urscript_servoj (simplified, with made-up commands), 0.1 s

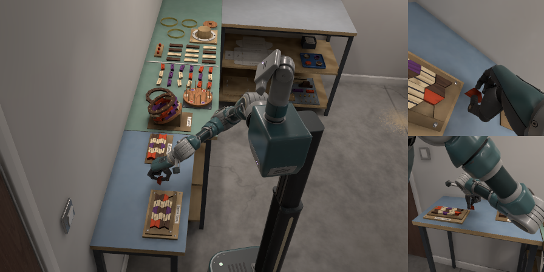R joints 6 43 -32 122 6 -81 62, 450 -195 56, 2 0 -100, 95 -30 2, 6, tips 18 31 107, 18 60 108, 6 44 69, -10 40 61, -21 40 55. Torso joints 826. Base. Camera 570 1023 1433, -18 -72 -67, -98 20 5
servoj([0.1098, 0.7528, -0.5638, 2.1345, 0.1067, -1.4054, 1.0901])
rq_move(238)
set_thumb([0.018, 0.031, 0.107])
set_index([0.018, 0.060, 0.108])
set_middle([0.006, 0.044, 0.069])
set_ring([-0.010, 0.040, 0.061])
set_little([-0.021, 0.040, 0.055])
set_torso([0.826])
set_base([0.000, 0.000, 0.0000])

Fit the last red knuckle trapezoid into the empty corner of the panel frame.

servoj([0.1073, 0.6749, -0.6325, 2.1876, 0.0389, -1.4684, 1.0919])
rq_move(255)
set_thumb([0.018, 0.036, 0.104])
set_index([0.019, 0.052, 0.104])
set_middle([0.006, 0.044, 0.066])
set_ring([-0.010, 0.041, 0.058])
set_little([-0.021, 0.039, 0.054])
set_base([0.000, 0.000, 0.0001])
